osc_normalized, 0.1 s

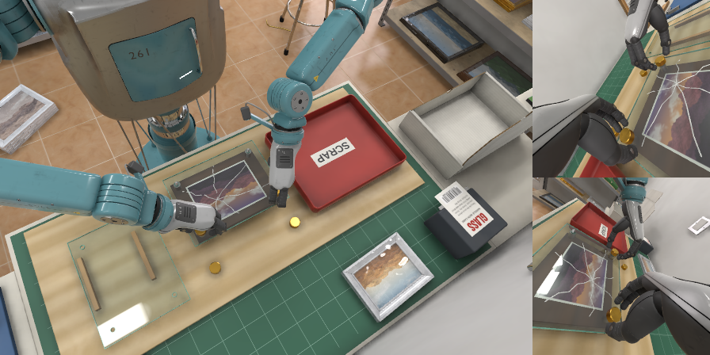R 529 -99 69, 0 -1 -100, 48 88 -1, 34, tips 15 23 125, 23 71 126, 6 72 125. L 528 92 67, 0 1 -100, -87 49 1, 35, tips 15 -22 125, 24 -72 126, 6 -71 125. Base. Camera 770 -130 768, -35 28 -89, 51 86 6

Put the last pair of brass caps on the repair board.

[-0.004, -0.001, -0.001, -0.004, -0.001, -0.177, 0.28, 0.000, 0.000, 0.000, 0.000, 0.000, 0.000, 0.000, 0.000, 0.000, 0.000, 0.000, 0.000, -0.006, 0.000, -0.182, 0.28, 0.000, 0.000, 0.000, 0.000, 0.000, 0.000, 0.000, 0.000, 0.000, 0.000, 0.000, 0.000]
